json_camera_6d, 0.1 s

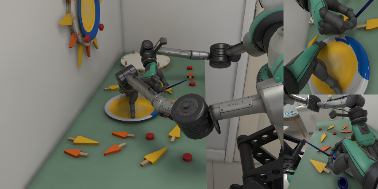R 97 -13 1196, 61 79 1, -47 37 -80, 0, tips 18 38 106, 19 54 108, 7 45 62, -10 43 56, -22 42 51. L -33 57 1197, 3 89 46, 1 46 -89, 96, tips 15 36 106, 21 -130 107, 4 -130 108, -13 -131 105, -31 -125 83. Base. Camera 603, -3 -89 -46
{"right": {"position": [0.097, -0.013, 1.196], "rotation": [0.639, -0.484, -0.598, -0.472, 0.367, -0.801], "gripper": 0.000, "thumb": [0.018, 0.038, 0.106], "index": [0.019, 0.054, 0.108], "middle": [0.007, 0.045, 0.062], "ring": [-0.010, 0.043, 0.056], "little": [-0.022, 0.042, 0.051]}, "left": {"position": [-0.033, 0.057, 1.197], "rotation": [1.000, -0.025, -0.006, 0.006, 0.463, -0.886], "gripper": 0.096, "thumb": [0.015, 0.036, 0.106], "index": [0.021, -0.130, 0.107], "middle": [0.004, -0.130, 0.108], "ring": [-0.013, -0.131, 0.105], "little": [-0.031, -0.125, 0.083]}, "base": [0.000, 0.000, 0.000]}

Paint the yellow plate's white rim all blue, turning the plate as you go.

{"right": {"position": [0.102, -0.023, 1.203], "rotation": [0.642, -0.490, -0.590, -0.456, 0.376, -0.807], "gripper": 0.000, "thumb": [0.020, 0.059, 0.095], "index": [0.026, 0.030, 0.081], "middle": [0.007, 0.045, 0.062], "ring": [-0.010, 0.043, 0.056], "little": [-0.022, 0.042, 0.051]}, "left": {"position": [-0.033, 0.061, 1.198], "rotation": [0.999, -0.031, -0.005, 0.010, 0.460, -0.888], "gripper": 0.096, "thumb": [0.015, 0.036, 0.107], "index": [0.021, -0.129, 0.107], "middle": [0.004, -0.130, 0.109], "ring": [-0.013, -0.131, 0.105], "little": [-0.031, -0.125, 0.083]}, "base": [0.000, 0.000, 0.000]}
